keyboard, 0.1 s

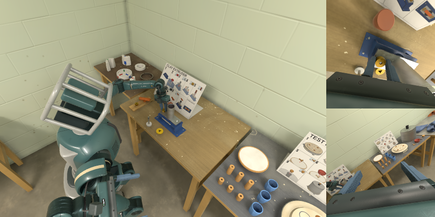R -61 571 200, 90 29 32, 27 20 -94, 110. L 28 915 937, 16 97 -17, 79 -23 -57, 29. Base. Camera 1022, 2 70 72, 100 -2 0

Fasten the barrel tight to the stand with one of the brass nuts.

L> s1 i2 e11 l2 x5
